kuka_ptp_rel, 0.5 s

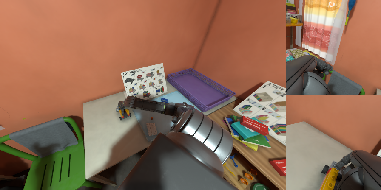R joints 11 49 -26 107 23 -58 64, 519 -291 840, 14 23 -96, 93 -38 4, 41, tips 12 3 104, 12 74 105, 5 38 52, -8 36 47, -18 35 43. L joints -23 68 56 128 89 -65 68, 427 345 1199, 35 -72 -59, -90 -43 -1, 81, tips 13 10 103, 18 -89 104, 3 -89 105, -11 -90 102, -24 -88 86. Torso joints 752. Base. Head -50 44. Camera 105 -62 1427, 47 -55 -69, -76 -65 0

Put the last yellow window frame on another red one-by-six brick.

R: PTP_REL {A1 -0.24, A2 -1.06, A3 -0.54, A4 -1.75, A5 -1.02, A6 1.42, A7 -0.21}
R: GRIP(25.0)
R: SET_thumb({thumb_x 0.1, thumb_y 13.4, thumb_z -3.5})
R: SET_index({index_x 1.4, index_y -13.0, index_z -4.1})
R: SET_middle({middle_x 0.0, middle_y 0.0, middle_z 1.1})
L: PTP_REL {A1 0.00, A2 0.23, A3 -0.21, A4 -0.11, A5 -0.06, A6 0.19, A7 0.10}
